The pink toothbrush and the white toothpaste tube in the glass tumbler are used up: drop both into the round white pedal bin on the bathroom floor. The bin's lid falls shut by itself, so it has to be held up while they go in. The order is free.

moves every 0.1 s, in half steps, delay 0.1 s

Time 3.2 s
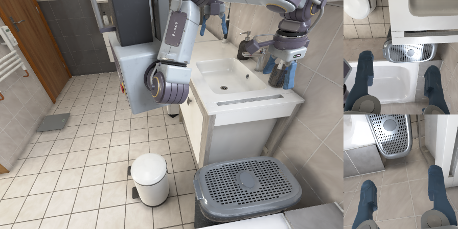C540 R570564357511599505481497598072e512508380 L538551429505600493599494484072e483508456

B523531452
B520527458
B517523464
B514519471
B511515477
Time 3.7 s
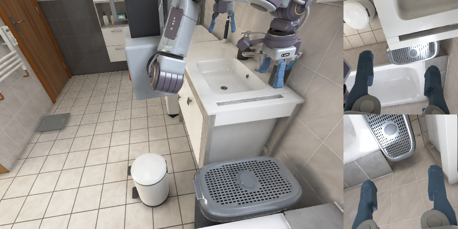C540 R566564359512599503498497600072e513508392 L548551435504600492594494467072e497508471

B508510484
B504506490
hold
hold
hold
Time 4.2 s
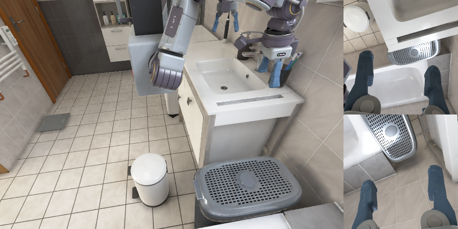C540 R565564359512599502504497600072e514508395 L551551436503600492592494462072e502508475

hold
R510502510504512499473 L515506505501508494460
R524506522509524496500 L530514511501518486460
R537508537514540493500 L548524523503530478460
R544512550518550492500 L561530531504540470500
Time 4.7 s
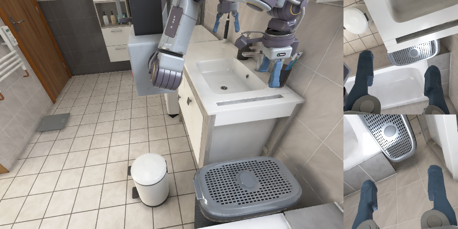C540 R566564360513599503509496599069e514507395 L553552437506599492591491458072e503508477

R547512559522558491500 L568534537506546464460
R548512563524560491500 L573536540508548463465
R548512563524562491500 L573536542508548461500
R546512563526562491500 L575536543510548461500
R545512565526564491500 L575538543510550461500
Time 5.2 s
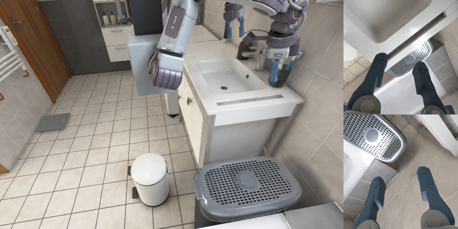C540 R576566372521597511546480587045e514507394 L566559444526596491569475432032e508510488

R543512565528562492500 L575538543512548462500
R541512564528562494500 L575538543513548460500
R540512562530562494500e492500507 L575536543515546460500
R538512561530562494500e489496502 L573536542517546459500
R536512561532562495500 L573536542519546459500
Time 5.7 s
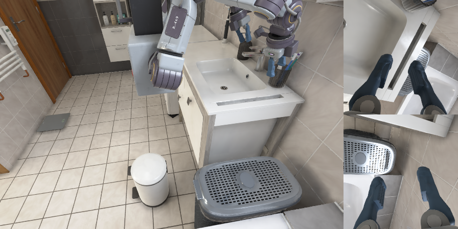C540 R585569385532593518577463553045e513508396 L582567453547587487534468411024e511513499

R534512562532560495500 L573536542519544459500
R532512562532560495500e489498502 L573536542519544459500e513522534
R530512560534560495500e489498502 L571536542519542457500
R528512559534560495500e490496498 L567534541521540460500
R526512559536558495500e493496492 L558528537518534465500
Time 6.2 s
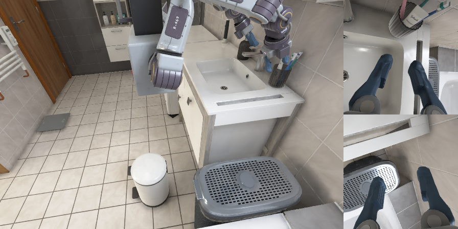C540 R592572398544587522589454506045e512507397 L597575461565574480496477403024e515517506

R526512559536558495500e495494487 L545522530514526472500
R522512558538556496500e498494481 L527514518508516481500
R520512558538556496500e501496486
R518512557538556496500e505498487
R516512557540556496500e511500488
